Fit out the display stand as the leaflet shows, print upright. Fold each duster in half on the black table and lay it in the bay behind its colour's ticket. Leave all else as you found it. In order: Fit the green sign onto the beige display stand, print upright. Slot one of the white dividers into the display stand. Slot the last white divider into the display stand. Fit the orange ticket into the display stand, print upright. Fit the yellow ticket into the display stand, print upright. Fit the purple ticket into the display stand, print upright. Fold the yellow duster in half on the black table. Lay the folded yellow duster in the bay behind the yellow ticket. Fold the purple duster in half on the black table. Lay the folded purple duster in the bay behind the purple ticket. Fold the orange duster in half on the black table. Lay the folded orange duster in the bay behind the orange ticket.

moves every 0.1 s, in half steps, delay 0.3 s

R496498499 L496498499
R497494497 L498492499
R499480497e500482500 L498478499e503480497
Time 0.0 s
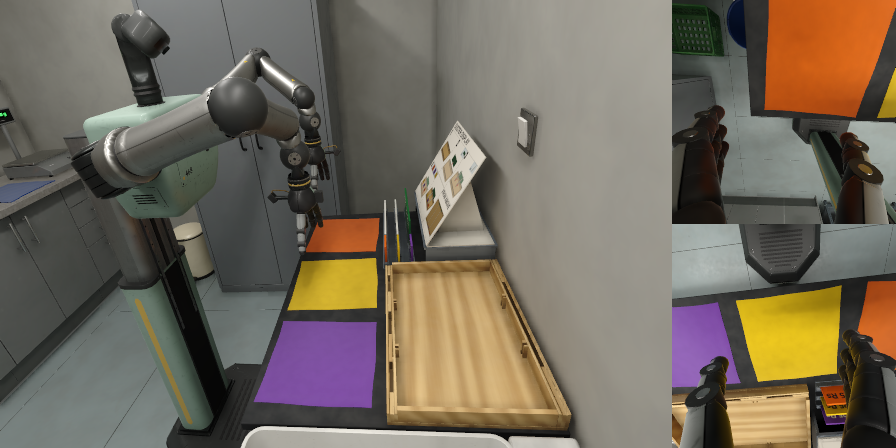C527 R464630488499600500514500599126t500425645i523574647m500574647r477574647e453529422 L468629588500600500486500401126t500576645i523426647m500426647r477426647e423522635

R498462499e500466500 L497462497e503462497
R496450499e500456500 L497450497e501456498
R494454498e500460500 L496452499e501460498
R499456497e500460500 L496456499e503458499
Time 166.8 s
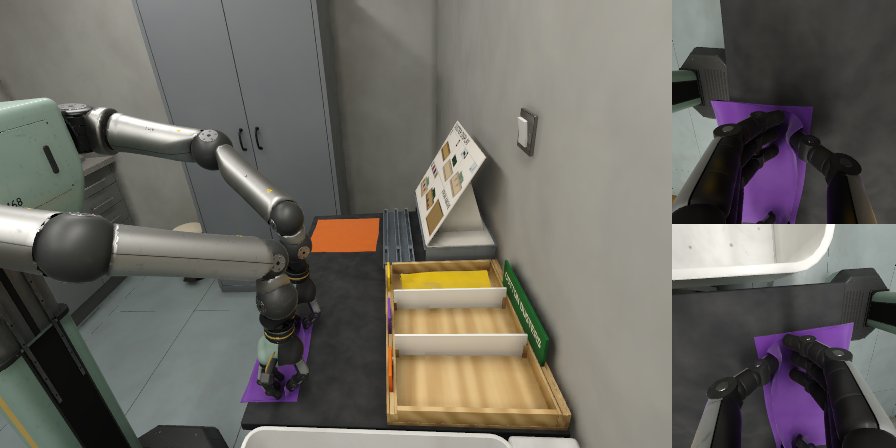C527 R452670396489599502401489510028t500476645i523518647m500521647r477522647e402559366 L456669442489599502599512489030t500524645i523481646m500477647r477478647e415560483

R509496499500500494500 L509496499498500495500
R506484500499500491500 L506484500499500491500
R498468499498500487500 L500468500499500485500
R478458501497500480500e490484428 L478458503497500480500
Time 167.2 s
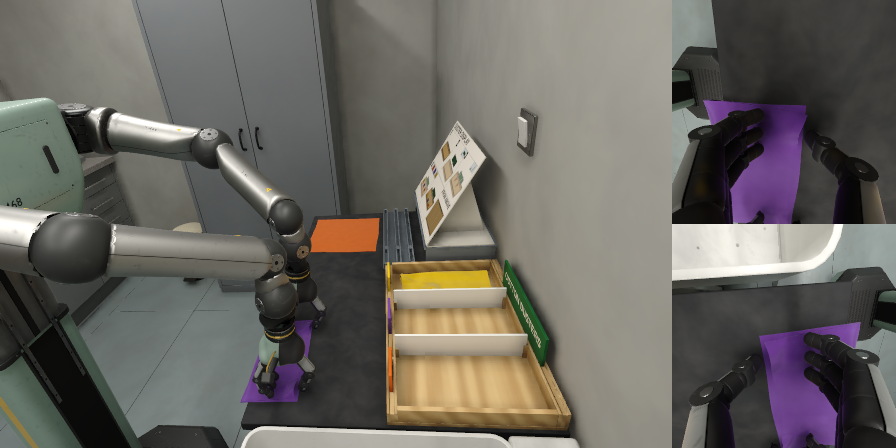C527 R454669396492600501401492510048t500466645i523532647m500532647r477532647e402559365 L459668442492600501599508489048t500533645i523469647m500468646r477469647e415559484

R459456502497502473500t500501500e478494407 L460456505497500473500e499486589
R443460505496502469500 L443462505496500469500e493496589
R427470507496500464500 L428470506497500467500
R422480510497498463500 L423480508496500464500
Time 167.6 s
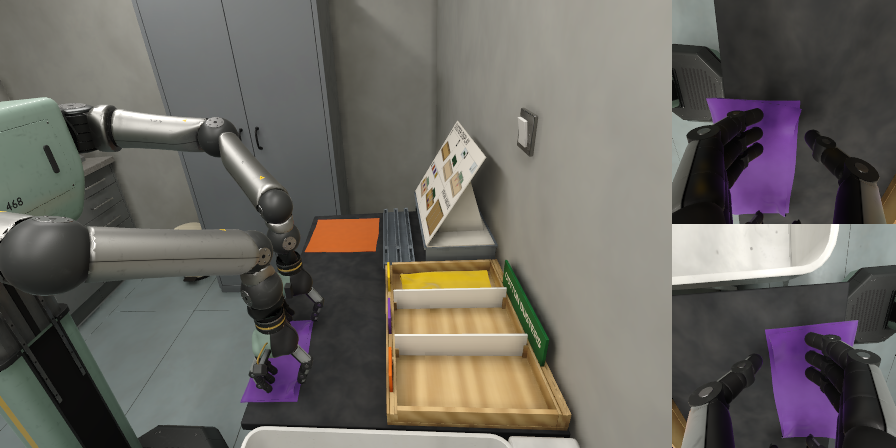C527 R451662396506600499401507511049t500466645i523532647m500532647r477532647e400555350 L456661443507600500599493489048t500533645i523468647m500468646r477468647e416555499

R426490509498500465500 L430492506496500464500
R438500507497500467500 L438500505496500464500
R447504506495500466500 L447504506495502466500
R456506505496500471500 L456504503496502471500
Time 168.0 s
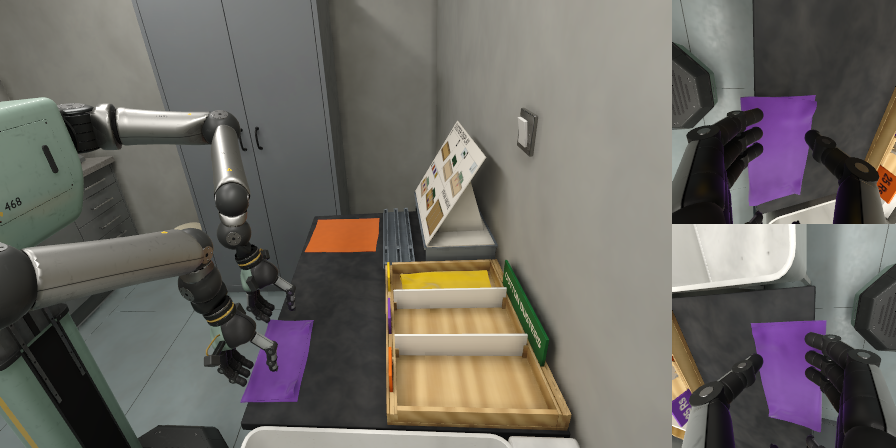C527 R438657397530595497405530510048t500466645i523532647m500532647r477532647e395554338 L443656444530595497595470490048t500534645i523468646m500468646r477468647e414554511

R469502504497500478500 L469502504497500478500
R482500502498500487500 L480500501500500487500
R491500501
hold
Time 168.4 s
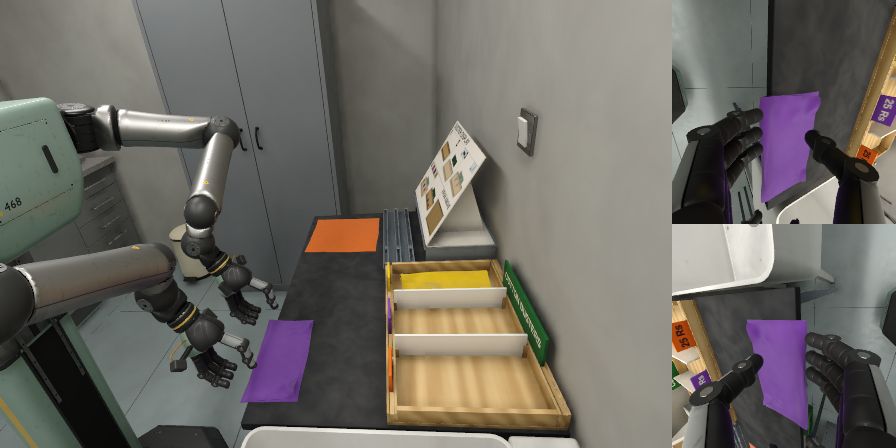C527 R427658399552585494415552510048t500467645i523532647m500532647r477532647e393560335 L433657445552585494584447491048t500534645i523468646m500468646r477468647e412559514

hold
hold
R494512504500500494500 L495512502498500493500
R493528508498500487500 L491528501497500486500
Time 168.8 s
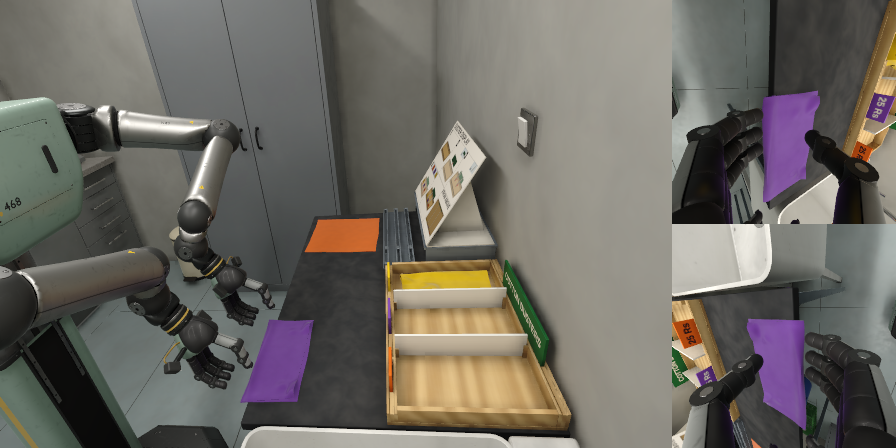C527 R427658399554584494416554509048t500467645i523532647m500532647r477532647e393560336 L432657445554584495583446490048t500534645i523468646m500468646r477468647e412560513

R491546514497500480500e505530527 L487546502497500480500e497526484
R490556516497500473500e511528545 L489558500497500473500e503518463
R500554511497500473500 L499556502497500473500
R513544505497500478500 L515544501497500478500
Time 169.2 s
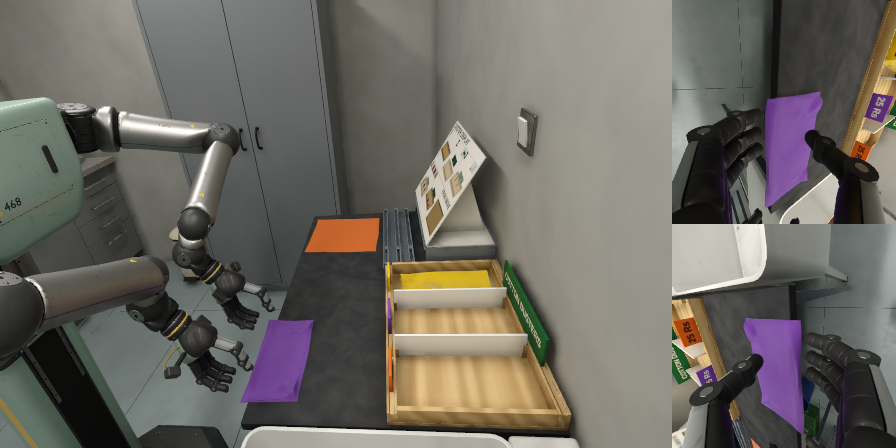C527 R426662400559580494420560509048t500467645i523532647m500532647r477532647e393563337 L431661445560580493580440491048t500534645i523468646m500468646r477468647e411563513

R523528502499500485500 L526528499499500485500
R526516499501500492500 L527516497498500493500
R518506498 L516506497499502497500
hold
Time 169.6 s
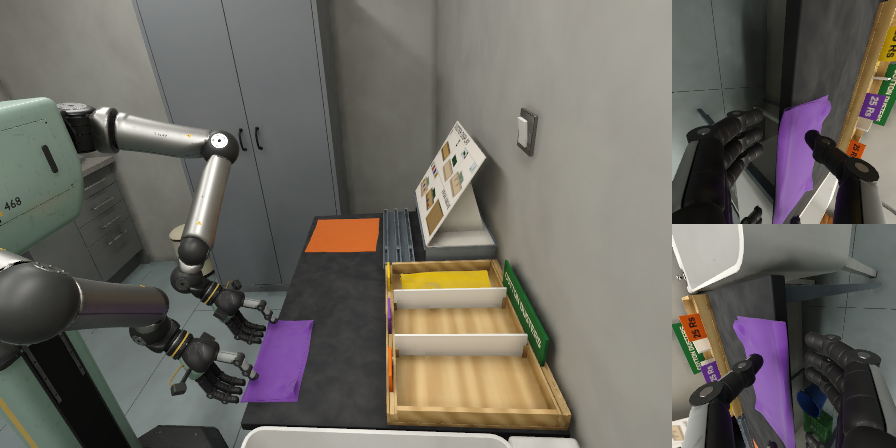C527 R429673402573568492433573507048t500467645i523532647m500532647r477532647e396568350 L434673445573568493567426493048t500534645i523468646m500468646r477468647e413565501

L496498501500500500500
hold
R497498501t500502500i500498500m500497500r500498500 Lt500498500i500502500m500501500r500502500
R497496501t500506500i500495500m500494500r500495500 L498496499t500495500i500505500m500505500r500505500
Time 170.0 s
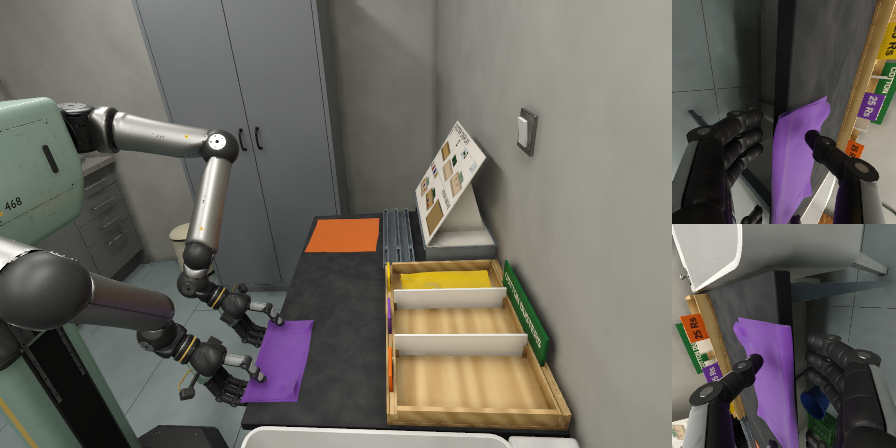C527 R431674401574567492433574508048t500467645i523532647m500532647r477532647e397566352 L436674445574567492566425493048t500534645i523468646m500468646r477468647e414564498

R496496501i500495500r500495500 L498494499t500495500r500505500
R496494501t500506500i500495500m500494500r500494500 L497494501t500494500i500505500m500505500r500505500
R496494501t500506500i500495500m500494500r500494500 L496494501t500494500i500505500m500504500r500505500
R498494499t500506500i500495500m500494500r500495500 L496494499t500494500i500505500m500504500r500505500
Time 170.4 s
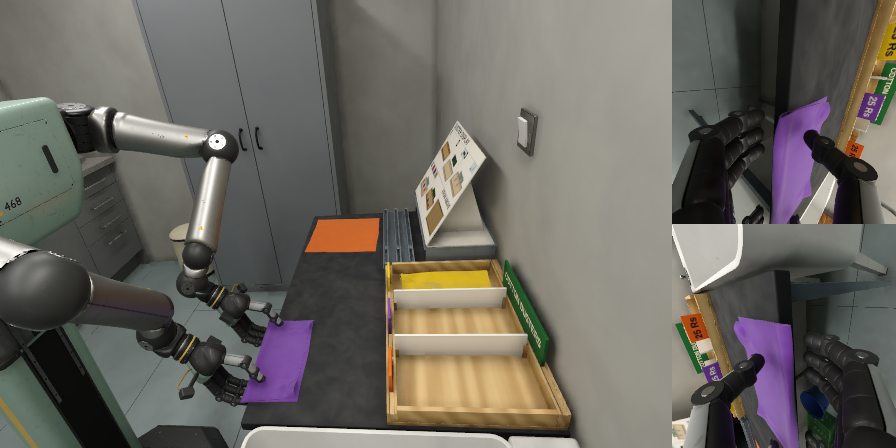C527 R431674402574567492433574508040t500470645i523529647m500528647r477529647e397566352 L436673445574567492566426493042t500530645i523472647m500471646r477472647e414564499

R496494499t500506500i500495500m500494500r500494500 L496494499t500494500i500505500m500504500r500505500
Rt500506500i500495500m500494500r500494500 Lt500494500i500505500m500504500r500505500
Rt500506500i500495500m500494500r500494500 Lt500494500i500505500m500504500r500505500
R497498501t500506500i500495500m500494500r500494500 L497498501t500494500i500505500m500504500r500505500
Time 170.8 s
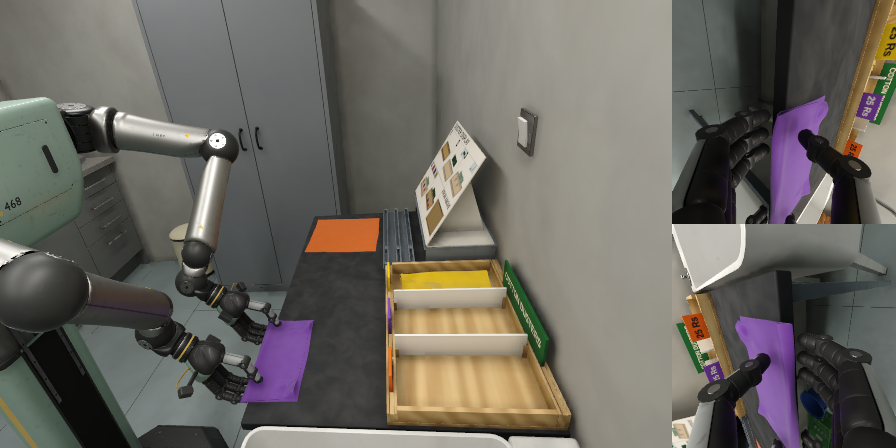C527 R431673402574567492433574508027t500477645i523523647m500521647r477522647e397566351 L436672445574567492566426493031t500524645i523477646m500476646r477478647e414564500

Rt500506500i500495500m500494500r500494500 Lt500494500i500505500m500504500r500505500
Rt500506500i500495500m500494500r500494500 L496498501t500494500i500505500m500504500r500505500
R496500501t500506500i500495500m500494500r500494500 Lt500494500i500505500m500504500r500505500
Rt500506500i500494500m500494500r500494500 L496500501t500494500i500505500m500504500r500505500
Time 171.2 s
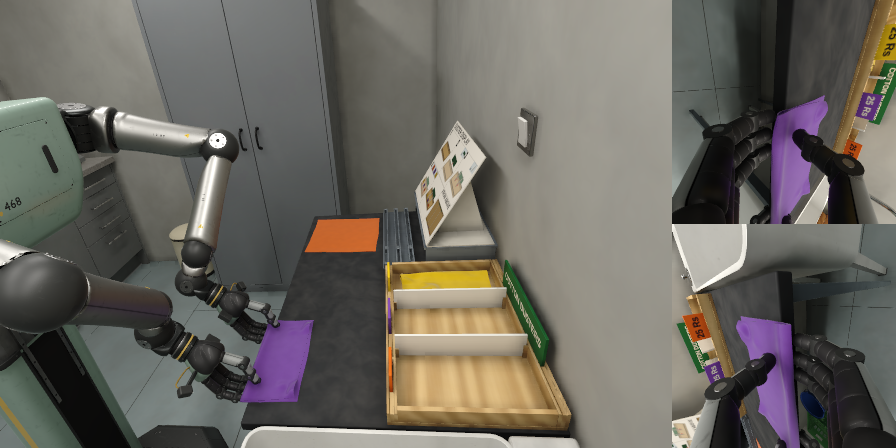C527 R430673402574567492433574508013t500483645i523517647m500514647r477515647e397566351 L436672445574567492566426493019t500517645i523483647m500480646r477483647e414564500

Rt500506500i500494500m500493500r500494500 Lt500494500i500505500m500504500r500505500
R498500499t500506500i500494500m500493500r500494500 L498500499t500494500i500505500m500504500r500506500
Rt500507500i500494500m500492499r500494500 L498500499t500494500i500505500m500504500r500506500
Rt500502498i500494499r500493499 Lt500494500i500505500m500504501r500506500
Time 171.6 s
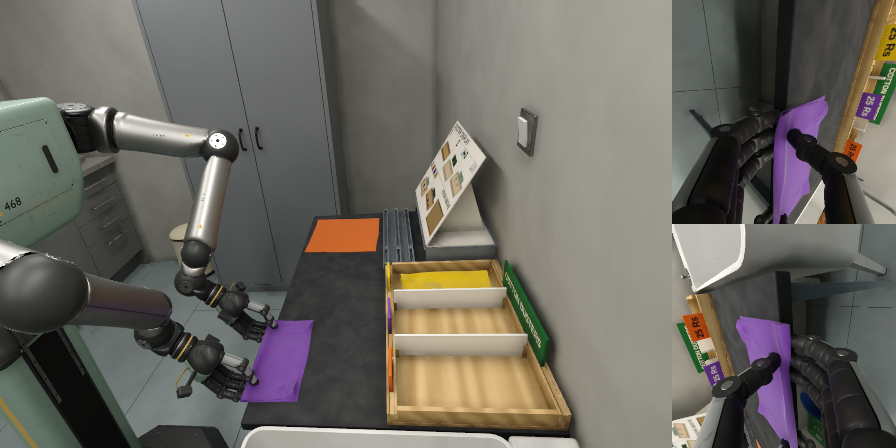C527 R430673402574567492433574508002t500489646i523511647m500508648r477508647e397566351 L435672445574567492566426493008t500511645i523489647m500485646r477489647e414564500

Ri500494500m500495498r500498499 Lt500498499i500505500m500504500r500506500
R499502502t500503498i500494500 L496502499i500506500m500506500r500506500
Rt500511496i500499499m500492497r500495498 L499502497i500506500m500507499r500502499
R501498503t500512496i500499498m500492497r500495498 L499500496
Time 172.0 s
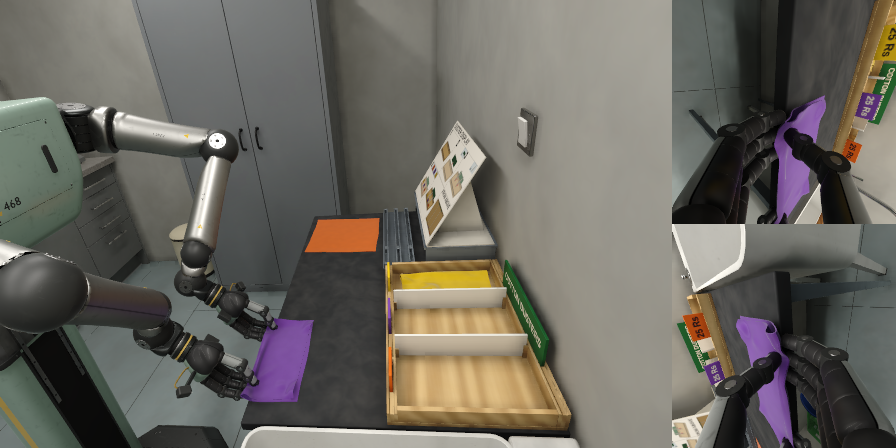C527 R430673402574567492433574508001t500488647i523505647m500507649r477505648e397566351 L435672445574567492566425493004t500509647i523493647m500488647r477494647e414564500

R502496505 L499496496i500501500m500507499
R500492506 L500494494i500501499m500507499
R500488506 L500490494m500508499
R501486503 L499484496t500494497i500505498m500504498r500502499
